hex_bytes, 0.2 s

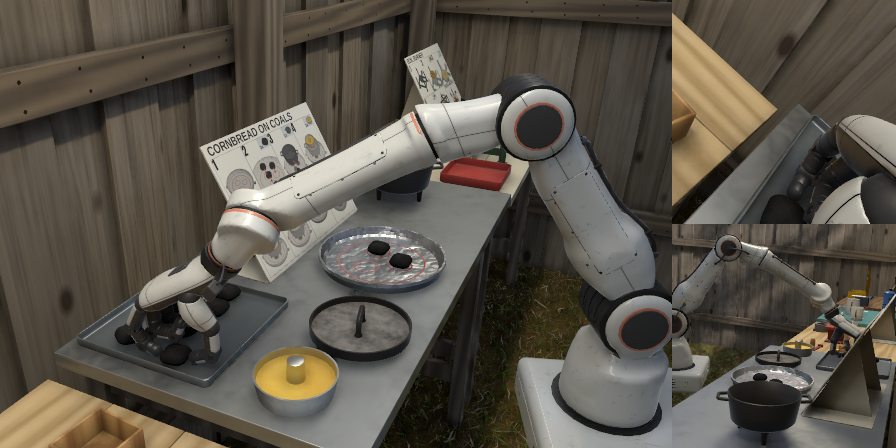R -251 635 841, 0 100 0, -97 0 26, 29, tips 23 31 156, 23 101 157, 9 61 105, -14 57 94, -31 56 85. Base. Camera 638, 1 42 91, 100 -2 0

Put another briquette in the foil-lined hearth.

800800800800800800D0480A8347F880D7D07F8800800800800800800800800800800800800
